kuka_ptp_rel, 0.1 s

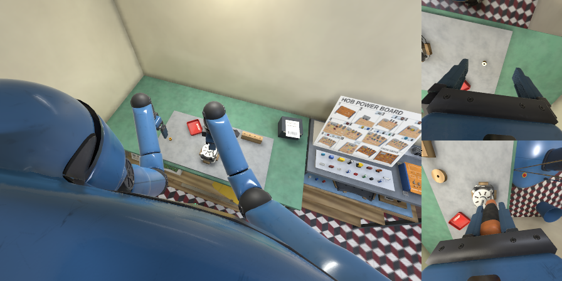R joints -48 31 78 0 -110 -58, 434 177 223, 0 -1 -100, -96 -27 1, 30. L joints 40 11 99 0 -109 -34, 400 480 165, 0 0 -100, -10 99 0, 94. Torso joints 803. Base. Head 25 60. Camera 89 28 912, 45 21 -87, 43 -90 0

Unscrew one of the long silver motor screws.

R: PTP_REL {A1 0.11, A2 0.02, A3 -0.02, A4 0.08, A5 -0.04, A6 -12.61}
R: GRIP(24.5)
